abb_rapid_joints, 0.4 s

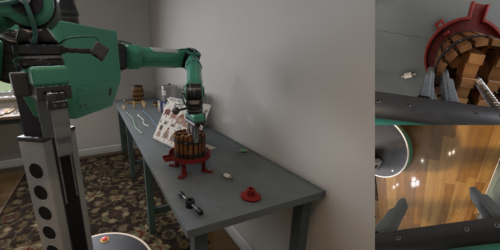R joints 68 96 -57 132 99 -97 -18, 362 -452 387, -1 0 -100, 81 -58 -1, 110. L joints 88 48 -113 122 -105 71 112, 458 199 171, 0 2 -100, -57 82 1, 12. Torso joints 709. Base. Camera 683 -772 512, -25 93 -27, 97 25 -3
T_ROB_R: MoveAbsJ [68.4,96.3,-56.8,131.6,99.5,-97.2,-18.0], vmax, fine, tool0;
T_ROB_R: g_MoveTo 110.0;
T_ROB_L: MoveAbsJ [88.1,47.6,-113.0,121.8,-105.4,70.7,112.2], vmax, fine, tool0;
T_ROB_L: g_MoveTo 11.6;
Set_torso [708.8];
Set_base [0.0,0.0,0.0];

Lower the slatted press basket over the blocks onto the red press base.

T_ROB_L: MoveAbsJ [87.9,47.7,-113.1,121.7,-105.7,70.7,112.1], vmax, fine, tool0;
T_ROB_L: g_MoveTo 27.0;
Set_base [0.1,-0.1,0.0];
